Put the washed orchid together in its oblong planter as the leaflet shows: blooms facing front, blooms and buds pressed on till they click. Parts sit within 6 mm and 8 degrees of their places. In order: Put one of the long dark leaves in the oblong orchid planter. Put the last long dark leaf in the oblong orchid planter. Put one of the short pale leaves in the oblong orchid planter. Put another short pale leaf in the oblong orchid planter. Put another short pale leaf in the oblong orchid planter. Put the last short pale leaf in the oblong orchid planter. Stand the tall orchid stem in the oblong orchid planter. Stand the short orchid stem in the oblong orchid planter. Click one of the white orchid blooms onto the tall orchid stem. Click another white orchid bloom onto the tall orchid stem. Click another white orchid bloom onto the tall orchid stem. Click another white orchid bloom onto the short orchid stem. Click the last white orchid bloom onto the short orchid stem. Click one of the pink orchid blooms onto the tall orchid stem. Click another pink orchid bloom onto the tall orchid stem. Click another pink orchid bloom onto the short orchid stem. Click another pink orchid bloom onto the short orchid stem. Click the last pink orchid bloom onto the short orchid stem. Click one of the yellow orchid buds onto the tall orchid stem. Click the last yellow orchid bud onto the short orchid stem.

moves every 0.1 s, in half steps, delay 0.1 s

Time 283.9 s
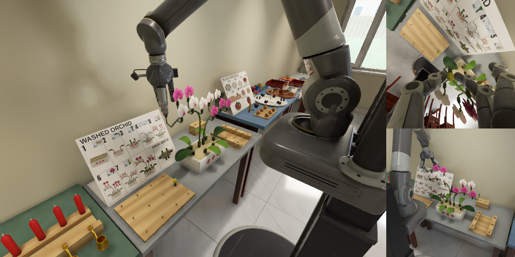C529 R472571422509599506491495599015t500479675i530595676m500518678r470595676e548453392

R498486501t500490500i500514493m500511500r500513493
R496472498i500517491m500510500r500520489
R493468497t500494500i500517490r500520488
R488476496500502500500i500516489r500515489
R474502495501506502500i500513490r500511491
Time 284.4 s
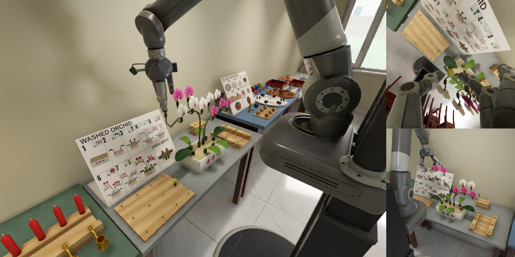C529 R471566421509599506491495599034t500470675i530612667m500528678r470615665e549452391

R458532493501512502500i500510492
R440558485500520504500
R427576477501526506500r500502498
R432590469502530508500
R441598461504534510500
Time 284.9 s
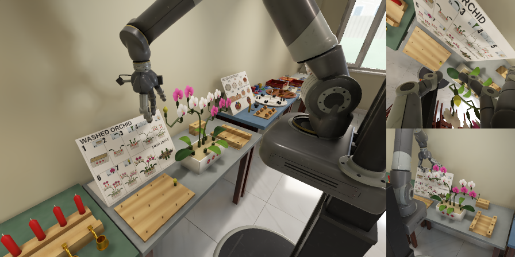C529 R456579417507600506509494599035t500470675i530624657m500528678r470624657e537460392

R457602456506542510500e444546485
R474602453507550512500
R500598453510558513500
R527590456512564512500
R551576461513568511500
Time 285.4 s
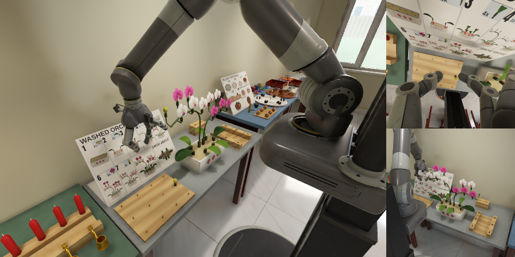C529 R449607405503599510554490584035t500470675i530625657m500528678r470624657e521472386

R568566470512568509500
R579562475513566506500
R586564483512566504500
R583570494510558505500
R574574506507546507500e478534457
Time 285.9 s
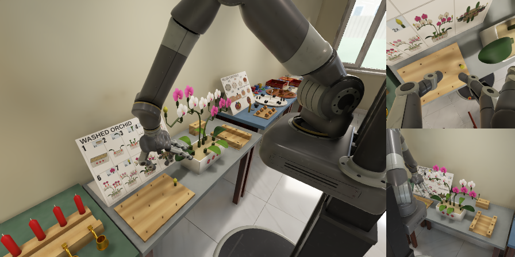C529 R470626398506598519594488533035t500470675i530625657m500528678r470624657e517475368

R556568515505532509500e476538465
R538556516502520508500e478534479
R524538513501512506500e483524492
R513524511500506504500e490514499
R508510505
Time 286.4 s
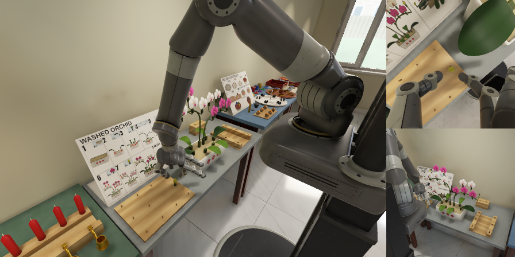C529 R481642402504598521599494509035t500470675i530625657m500528678r470624657e512484361

hold
hold
R500500500
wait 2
R500510500t500504500m500496500
R499522503
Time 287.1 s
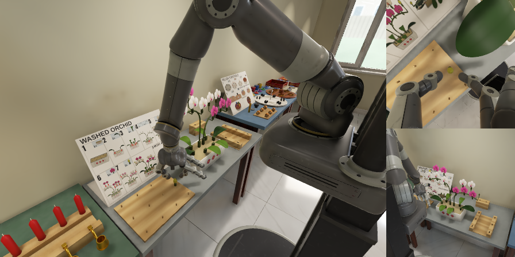C529 R482643402504598521599494509035t500470675i530625657m500528678r470624657e511485361

R501530506498500501500m500496500e485524507
R502530508t500504500m500496500
R501524506m500496500
R501516502t500504500m500496500
R500508500m500496500
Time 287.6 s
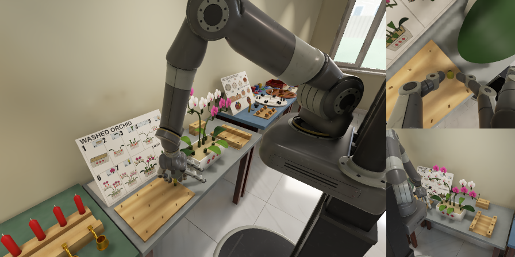C529 R482650403504598520599495509023t500475675i530625657m500522678r470624657e507491362

Rt500503500m500496500
Rt500503500m500496500
Rt500503500m500496500
Rt500503500m500496500
Rt500499500m500499499
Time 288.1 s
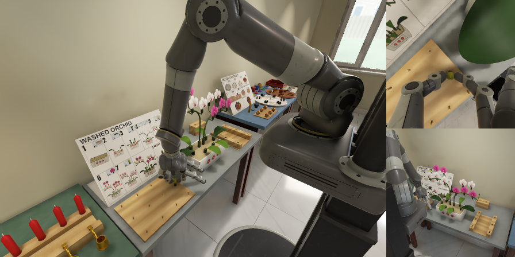C529 R482651403503598520599495509015t500479675i530625657m500517678r470624657e507492363

Rt500508497i500498502m500486494r500497503
Rt500516493i500494505m500473487r500495505
Rt500523490i500492506m500466482r500493506
Rt500522490i500492506r500492506
Rt500522490i500492506r500492506
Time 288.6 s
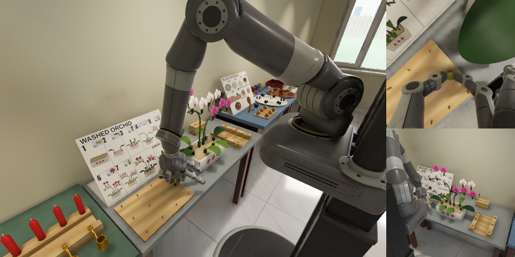C529 R482651403503598520599495509010t500481675i530618663m500514677r470619662e507492363

Ri500492505r500492506
Ri500492505r500492505
Ri500492505r500492505
Ri500492505r500492505
R500498500i500492505r500492505
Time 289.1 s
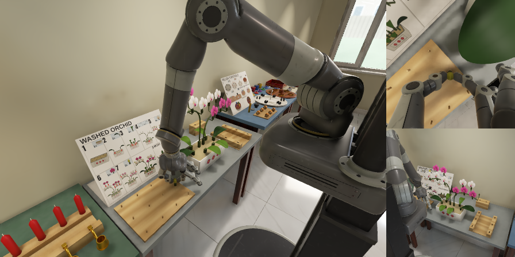C529 R482651403503598520599495509010t500481675i530606670m500515677r470607670e507492363

R500484500i500491504r500492504
R503470501
R512464500t500522490i500495502r500496502
R527462502501504497500r500496501
R550450505501508497500
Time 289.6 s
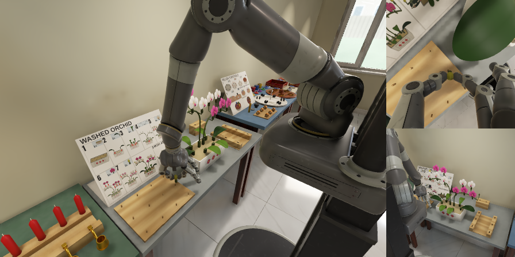C529 R484644403503598520599495509010t500481675i530595676m500515677r470597675e510487362

R573438509501510497500
R586430518502512496500
R591428526502514496500
R590428536501514495500
R588428545500514493500e562440521
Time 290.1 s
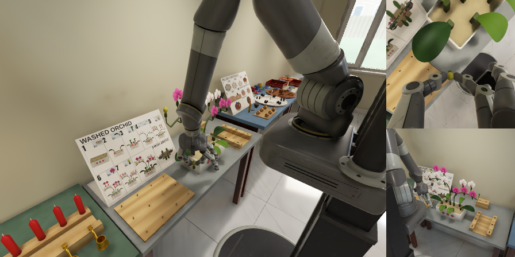C529 R506626408508598521600493498010t500481675i530595676m500515677r470594676e523470361

R583428555498514492500e563444527
R577430565498512492500e562452528
R573430573498510492500e560458529
R569430578499508494500e561462531
R563432581500506496500e561466531
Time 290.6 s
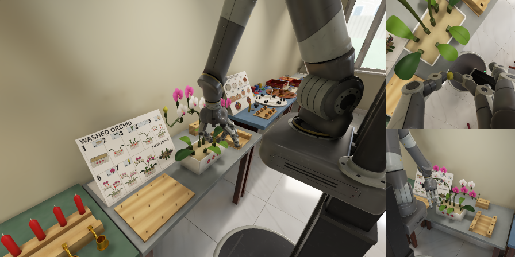C529 R527606425514598517598488487010t500481675i530595676m500515677r470594676e542454370

R559432586500504496500
R555432590
R553432594500502500500
R550436596501500502500
R545438601501498502500
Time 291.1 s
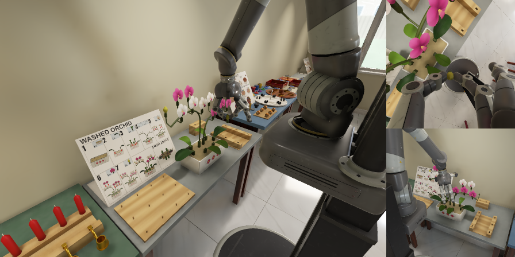C529 R543587449514598515598488485010t500481675i530595676m500515677r470594676e560446379

R538440604501498502500
R532442607501496502500
R527448610502496503500
R522456613503494505500
R513468617505492504500
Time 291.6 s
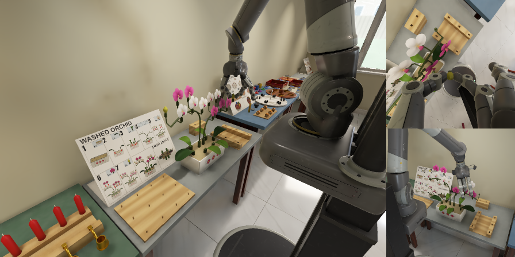C529 R552572478510598516599491488010t500481675i530595676m500515677r470594676e564446388

R499484618505490504500
R481514608503484505500
R468540590504480507500
R466552556505482504500
R468554524507484503500
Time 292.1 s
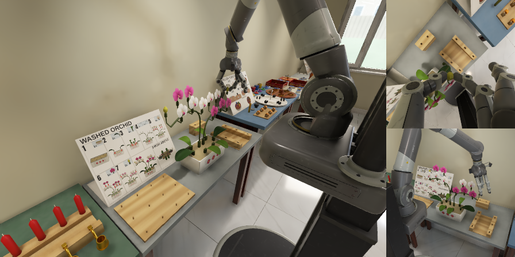C529 R549574507504598518600496502010t500481675i530595676m500515677r470594676e554455407

R476542507507488503500
R488526500
R497512499
hold
hold
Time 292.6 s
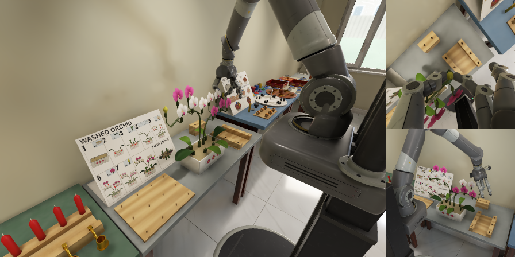C529 R545582509502598521600496509010t500481675i530595676m500515677r470594676e551459413

hold
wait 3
R501504497
R501508497
R501510497
R501510497
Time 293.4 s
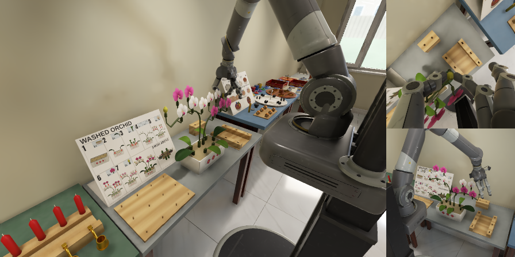C529 R545583508501598521600497509010t500481675i530595676m500515677r470594676e551459413

R501512497
R501510497
R501510497
R502510499
R500510500
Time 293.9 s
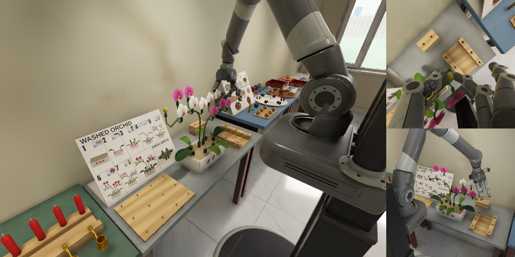C529 R545586507501598521600497509010t500481675i530595676m500515677r470594676e550460414

R500512500
R500516500
R498520501
R500522500
R500526500
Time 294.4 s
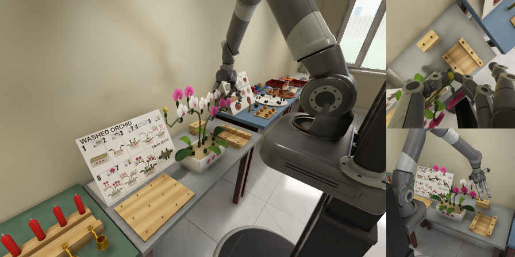C529 R545587508501598522600497509010t500482674i530595676m500515677r470594676e550460414

R499514498
R500514496
R499516498
R502516499497500499500
R501516497
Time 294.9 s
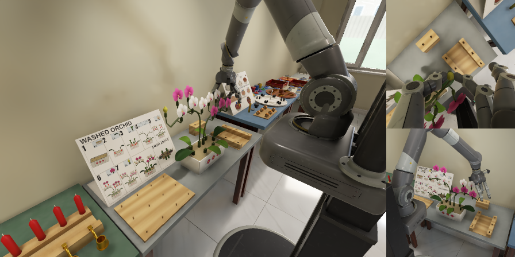C529 R545589508501598522600497509010t500482674i530595676m500515677r470594676e550461415

hold
R501514497t500514495m500477490
R501508497t500503499m500494498
R502502499t500499500m500501500
R502500499t500498500m500502500
R502498499t500497500m500503500
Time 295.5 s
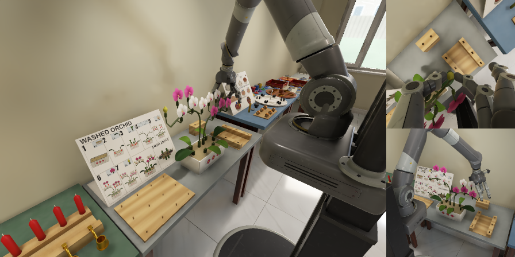C529 R545589508501598521600497509013t500480674i530595676m500517677r470594676e550461415

Rt500494500i500504498m500506500r500504498
R499496498t500483501i500515492m500516501r500514493
R498484497t500478501i500520489m500521501r500522487
R499472494t500484501i500519488r500520488
R500466493i500514490
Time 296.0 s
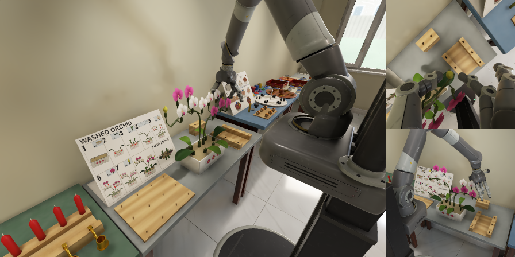C529 R545588507501598521600497509041t500467675i530607670m500531678r470606670e550460414

R503466498500502500500i500510492r500508494
R507470507500506500500t500498500i500507494r500507495
R517468516500508500500
R532454511499510498500r500503497
R547444492500508500500i500501499r500501499
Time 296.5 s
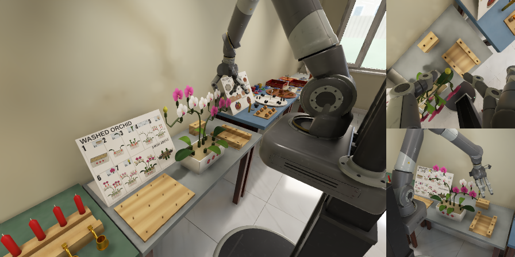C529 R547578508502598521600497505059t500458676i530623658m500540678r470624658e552457410

R551446464500500500500
R548454445500494500500
R535466446498492501500
R525476457497492499500
R516486472499494498500
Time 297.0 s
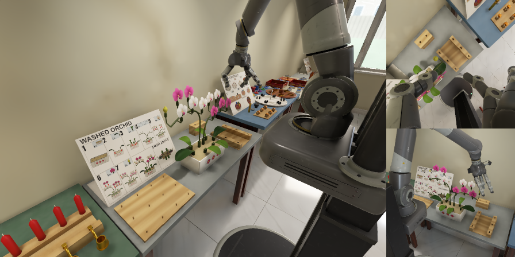C529 R559565499501598522600498505059t500457676i530624657m500540678r470625657e565448399

R507492484499496498500
R503496493
hold
hold
hold
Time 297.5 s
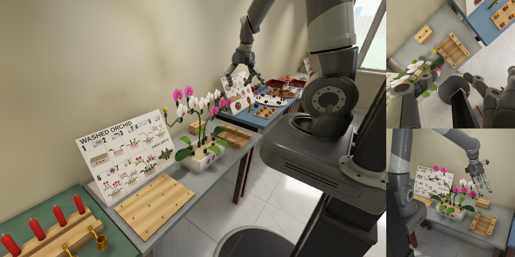C529 R561563495501598521600497509059t500457676i530624657m500540678r470625657e569446395

hold
hold
hold
hold
hold
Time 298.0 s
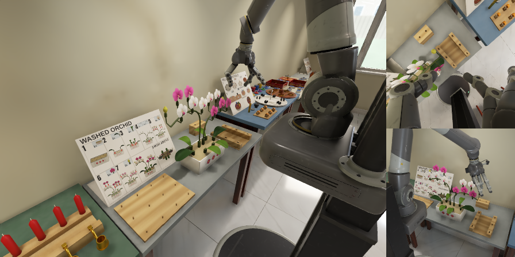C529 R561563495501598521600497509059t500457676i530624657m500540678r470625657e569446395

hold
hold
hold
hold
hold
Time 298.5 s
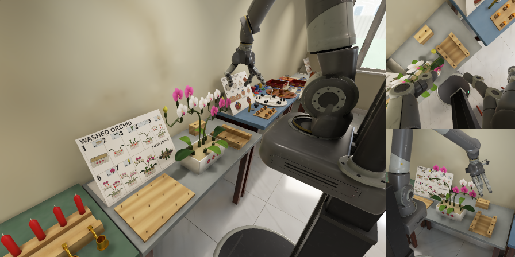C529 R561563495501598521600497509059t500457676i530624657m500540678r470625657e569446395

done
